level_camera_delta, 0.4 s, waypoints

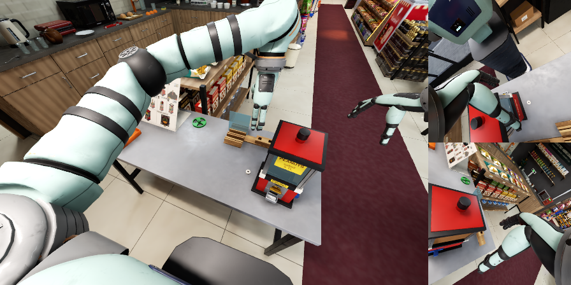R 381 285 291, 0 100 0, -17 0 99, 81, tips 13 -10 103, 18 89 104, 3 90 105. L 107 280 357, 2 93 36, 7 -36 93, 81, tips 13 10 103, 18 -89 104, 3 -90 105. Base. Head 20 45. Camera 666, -2 75 66, 100 3 0

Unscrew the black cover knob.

R502500499t500500500 L502500499500500500500t500500500i500500500 B519407470 E500500
